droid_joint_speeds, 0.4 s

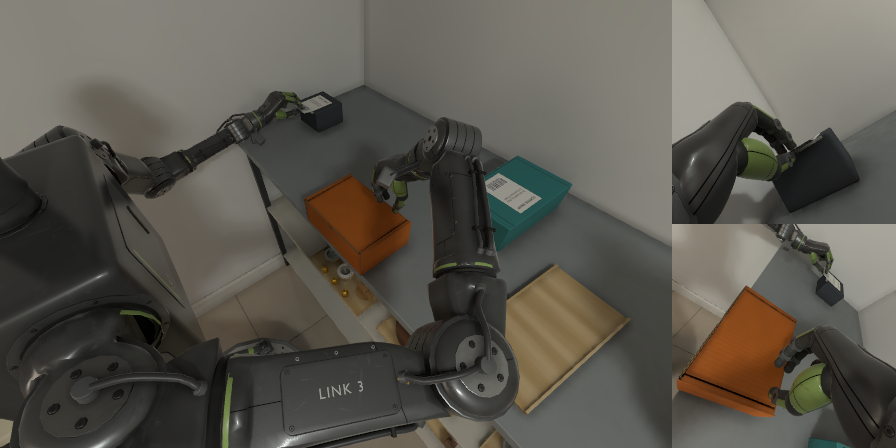R joints 76 29 -65 82 97 -75 -36, 516 -46 959, -1 1 -100, 8 100 1, 26, tips 15 26 125, 24 67 125, 6 68 125, -10 41 66, -21 39 60. L joints 15 43 0 67 -15 19 58, 620 517 901, 88 0 -47, -47 0 -88, 0, tips 15 -42 124, 24 -55 125, 7 -55 125, -9 -41 58, -21 -40 52. Torso joints 385. Base. Camera 183 -376 1428, 34 56 -75, 81 -58 -7

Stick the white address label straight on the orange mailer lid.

[0.00, 0.00, 0.00, 0.01, 0.00, 0.00, 0.00, 0.73, 0.000, 0.000, 0.000, 0.000, 0.000, 0.000, 0.000, 0.000, 0.000, 0.000, 0.000, 0.000, 0.000, 0.000, 0.000, -0.02, 0.27, -0.10, 0.31, 0.09, -0.29, 0.21, 1.00, 0.000, 0.000, 0.000, 0.000, 0.004, -0.001, 0.000, 0.000, 0.000, -0.002, -0.002, -0.002, -0.001, -0.002, -0.002, 0.000, 0.000, 0.000, 0.000]
